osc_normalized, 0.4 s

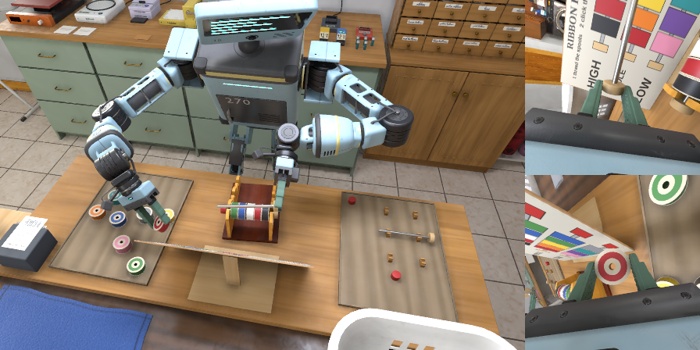R 641 -172 129, 26 57 -78, -3 -80 -59, 50. L 581 171 206, 92 0 -40, -40 -7 -91, 30. Base. Camera 1169 232 955, -67 -12 -73, -18 98 0

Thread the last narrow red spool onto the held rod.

[-0.038, 0.198, 0.223, 0.576, 0.355, -0.266, 0.26, 0.001, -0.003, -0.001, 0.000, 0.000, 0.000, 1.00, 0.000, 0.000, 0.000]
